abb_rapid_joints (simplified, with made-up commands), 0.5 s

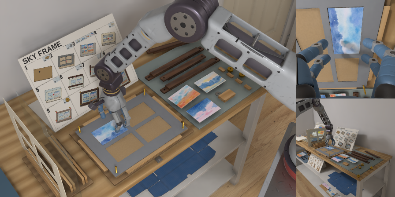R joints -2 63 80 0 36 22, 837 20 870, 0 0 -100, 94 -35 0, 67, tips 18 -42 146, 18 42 147, -18 42 147, -18 -42 147. Torso joints 560. Base. Camera 273 751 1919, 35 -60 -72, -86 -50 0
MoveAbsJ [-1.7,62.8,80.5,0.0,36.5,22.2], v10, fine, tool0;
g_MoveTo 67.4;
Set_thumb [18.4,-41.6,146.4];
Set_index [18.4,41.8,146.7];
Set_middle [-18.4,41.8,146.6];
Set_ring [-18.4,-41.9,146.5];
Set_torso [559.9];
Set_base [0.0,0.0,0.0];

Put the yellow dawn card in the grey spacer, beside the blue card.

MoveAbsJ [9.9,58.0,92.8,0.2,29.1,10.5], v300, fine, tool0;
g_MoveTo 67.6;
Set_thumb [18.4,-41.8,146.4];
Set_index [18.4,42.1,146.7];
Set_middle [-18.4,42.1,146.6];
Set_ring [-18.4,-42.1,146.5];
Set_base [0.0,0.1,0.0];
